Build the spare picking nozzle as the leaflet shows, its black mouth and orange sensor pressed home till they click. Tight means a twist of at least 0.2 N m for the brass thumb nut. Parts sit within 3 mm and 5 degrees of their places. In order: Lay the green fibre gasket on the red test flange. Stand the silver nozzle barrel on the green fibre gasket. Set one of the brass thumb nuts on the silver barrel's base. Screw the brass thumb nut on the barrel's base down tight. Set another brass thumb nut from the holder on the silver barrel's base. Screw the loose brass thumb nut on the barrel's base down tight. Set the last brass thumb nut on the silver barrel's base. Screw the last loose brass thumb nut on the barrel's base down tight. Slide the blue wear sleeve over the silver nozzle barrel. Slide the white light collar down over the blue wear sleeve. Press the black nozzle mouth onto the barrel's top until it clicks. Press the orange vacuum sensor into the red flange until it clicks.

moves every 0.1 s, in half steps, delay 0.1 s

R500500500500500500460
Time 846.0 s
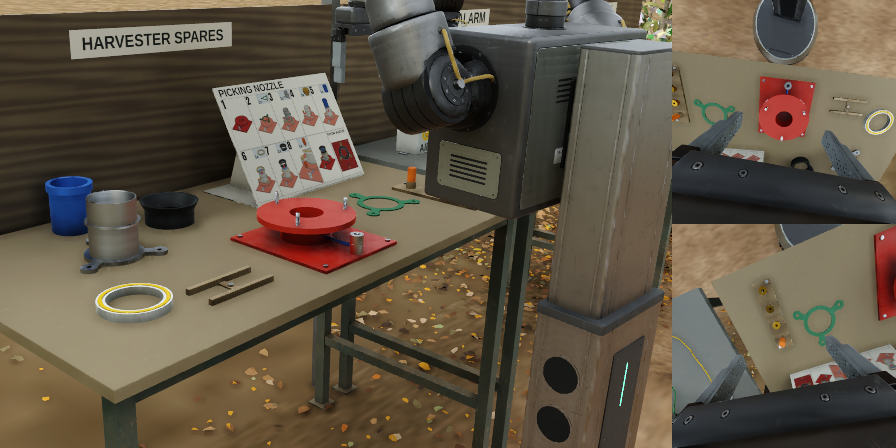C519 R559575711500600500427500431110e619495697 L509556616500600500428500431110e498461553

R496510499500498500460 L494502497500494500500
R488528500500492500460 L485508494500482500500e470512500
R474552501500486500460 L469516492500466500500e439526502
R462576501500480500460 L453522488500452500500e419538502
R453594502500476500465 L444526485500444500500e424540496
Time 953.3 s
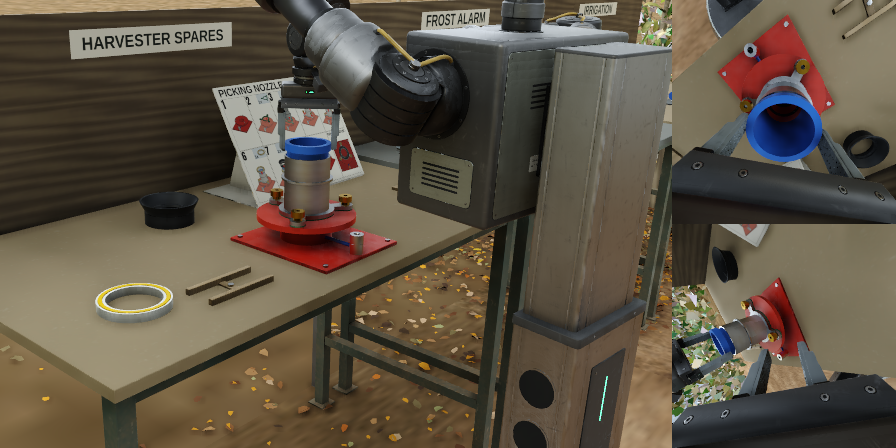C519 R531598671442571460558571541038e635541698 L484594633500600500400500494093e461502579

hold
hold
L500502498500500500517
hold
hold
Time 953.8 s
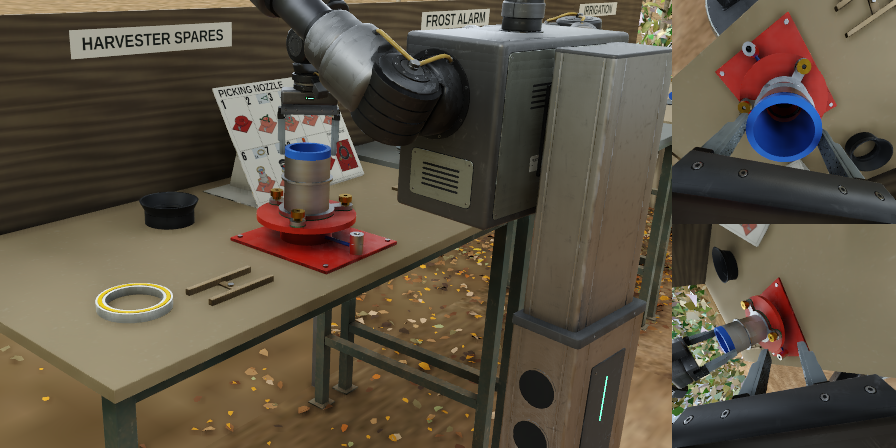C519 R531598671442571460558571541038e635541698 L484597633500600500400500494093e460503580

hold
hold
L500498500
L500488500
L500472500
L492458487
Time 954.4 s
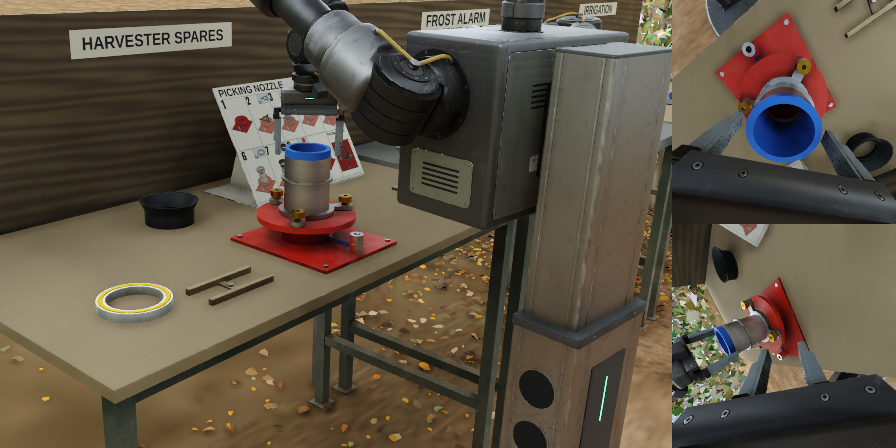C519 R531598671442571460558571541038e635541698 L484596632500600500400500494110e460503579

L477446463
L462450439
L450464421e458468418
L445480412500500500500e455476411
L443488412e453486411
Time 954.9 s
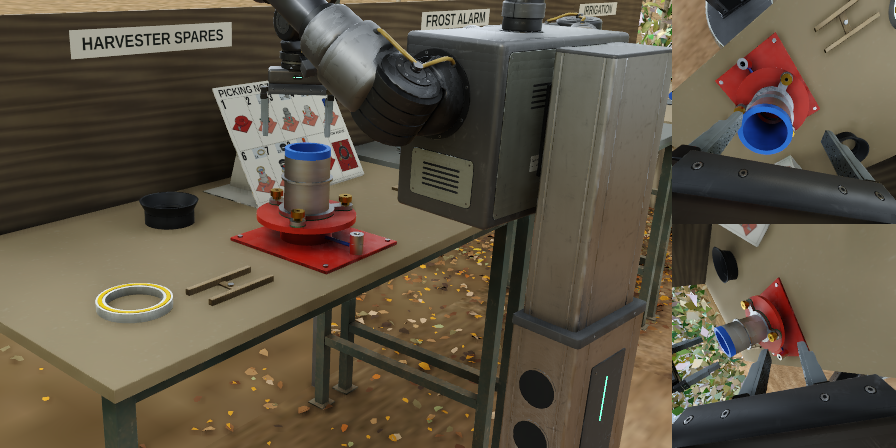C519 R531598671442571460558571540038e635541698 L477585621500600500400500494110e454495566

L443492410500500500493e455494409
L443496410
L445504410
L443514410498500500493
L445526414
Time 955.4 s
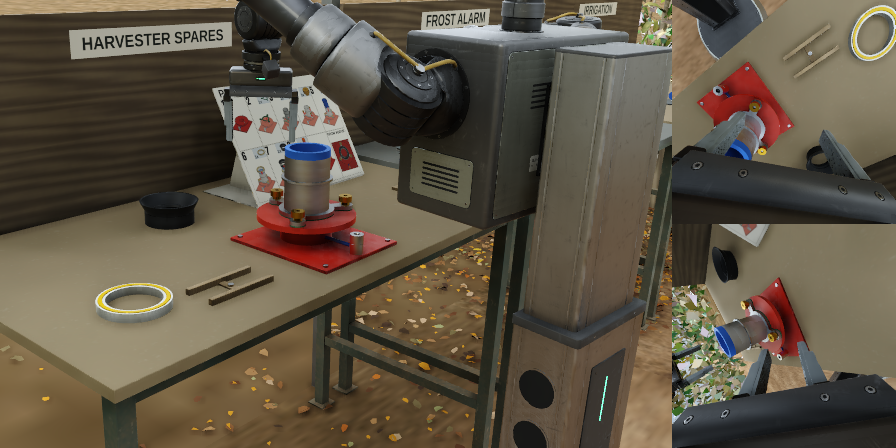C519 R531598671442571460558571540038e635541698 L462583597500600501400500494103e442494541

L448538419498500500493e470528421
L452548421
L453556425500500502493
L455562430
L454568432500500500493
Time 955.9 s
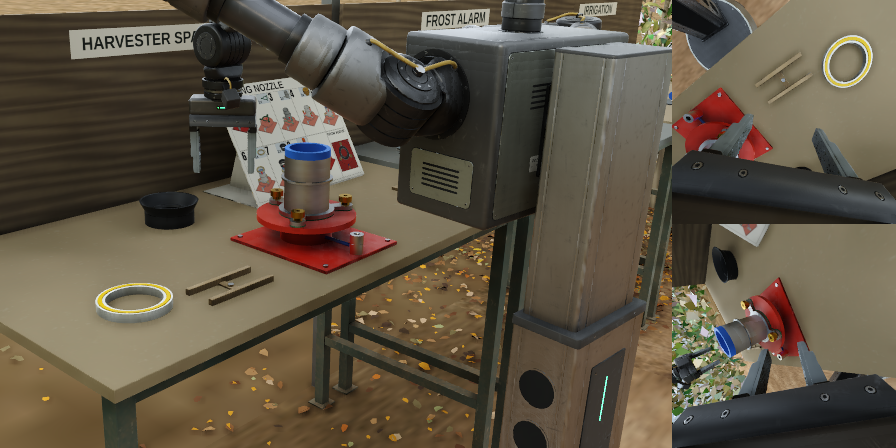C519 R531598671442571460558571541038e635541698 L448594576500600500400500495082e433503520

L458572436e481554445
L460576438500500500493e483558445
L461578441e483574443
L463578441500500502493e487576444
L465578443e493574449
